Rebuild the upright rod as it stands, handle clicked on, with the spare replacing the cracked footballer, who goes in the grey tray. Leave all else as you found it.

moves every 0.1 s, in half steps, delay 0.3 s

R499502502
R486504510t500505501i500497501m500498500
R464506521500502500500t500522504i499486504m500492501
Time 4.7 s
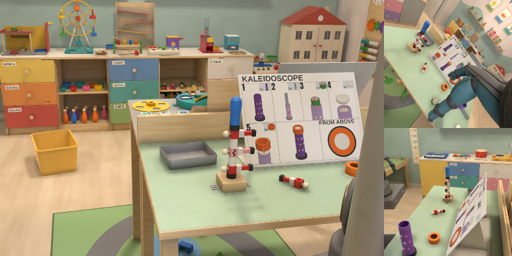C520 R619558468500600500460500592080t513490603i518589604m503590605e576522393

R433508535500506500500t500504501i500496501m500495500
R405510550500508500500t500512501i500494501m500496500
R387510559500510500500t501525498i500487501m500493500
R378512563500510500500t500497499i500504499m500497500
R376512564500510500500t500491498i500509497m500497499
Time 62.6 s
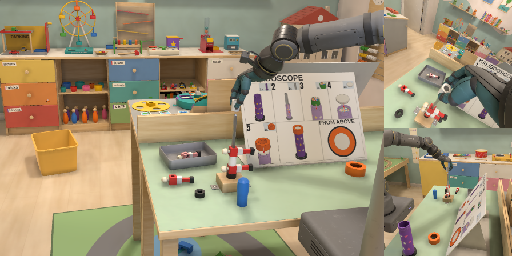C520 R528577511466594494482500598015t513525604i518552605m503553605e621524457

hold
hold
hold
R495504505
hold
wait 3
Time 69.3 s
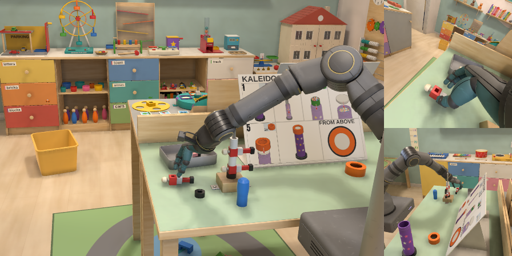C520 R489630513461592493483500599030t513518604i518561606m503561606e581550485

Rt499504500i500494500m500494500
Ri500494500m500494500
Rt500501499i500498499m500499499
Rt501507498i499496498m500498498
R500504502t501514496i499493497m500497498
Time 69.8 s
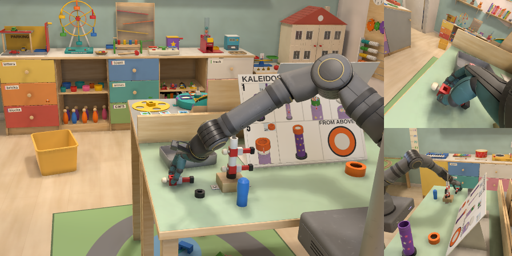C520 R487634513461592494484500599018t513522605i518553606m503553606e579553485

Rt501517495i499490497m501495498
hold
R501488504m500494498
R503462503i500490496
R514430505
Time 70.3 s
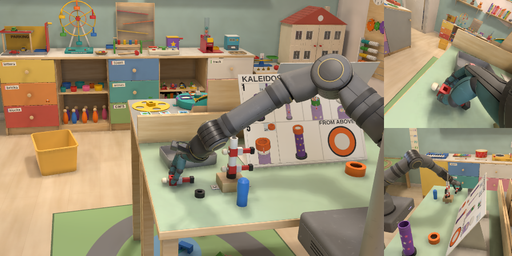C520 R487634513461592494484500599016t513523604i517552605m503553605e579553485

R535404508
R555390513500498498500
R568382516499498496500e583424467
R572382515501498496500e585430460
R576382514501498496500
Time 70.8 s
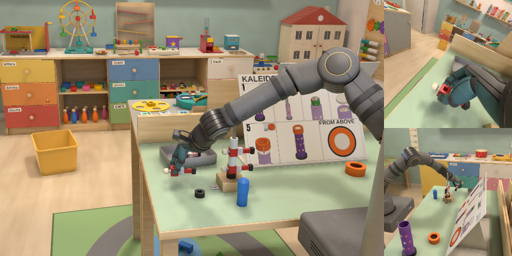C520 R490622513461592494484500599016t513523604i518551605m503552605e586544483

R577384512501498496500
R581384509499498496500
R577398502499498496500
R567420496499498496500
R556440492
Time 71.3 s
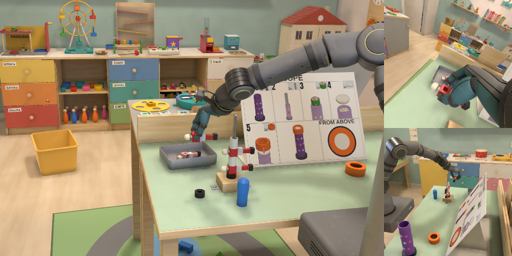C520 R505597516463593494483499599016t513523604i518551605m503552605e603531473

R551448491
R549468490499498494500e475476356
R546480486e449488337
R540486486
R534482487500500502500
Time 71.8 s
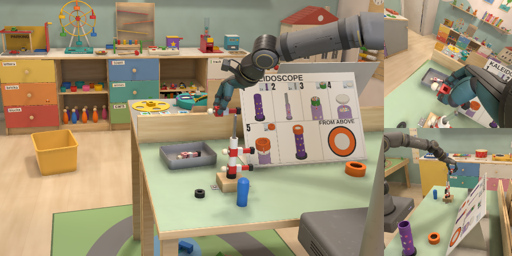C520 R519580515464593494482500598016t513523604i518551605m503552605e610523454

R525490492
R513502495
hold
hold
hold
